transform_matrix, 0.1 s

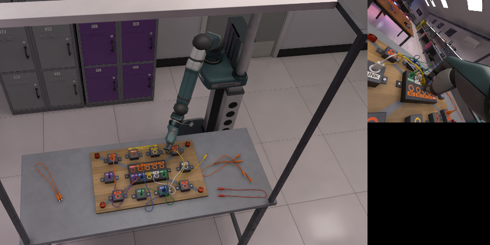R 452 540 127, 30 23 -92, 45 82 35, 0, tips 14 37 125, 17 56 126, 7 45 63. Base. Camera 830 1697 1846, -23 -60 -77, -96 25 10
matrix: -0.842 0.448 0.301 0.452 0.520 0.821 0.235 0.540 -0.142 0.354 -0.924 0.127; gripper: 0.000; thumb: 0.014 0.037 0.125; index: 0.017 0.056 0.126; middle: 0.007 0.045 0.063
base: 0.000 0.000 0.000

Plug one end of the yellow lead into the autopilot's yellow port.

matrix: -0.864 0.325 0.385 0.434 0.426 0.879 0.214 0.530 -0.269 0.349 -0.898 0.123; thumb: 0.016 0.046 0.122; index: 0.017 0.046 0.122; middle: 0.007 0.045 0.064
